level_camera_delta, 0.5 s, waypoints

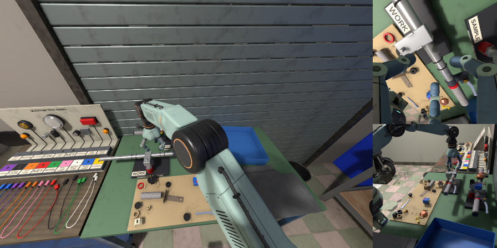R -176 546 462, 0 100 0, 82 0 58, 61, tips 0 -43 146, 31 18 146, -31 18 146. Base. Camera 740, 0 64 77, 100 0 0

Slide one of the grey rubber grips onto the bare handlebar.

R452504483500499500501t500504500i503502501m497501501 B500500500
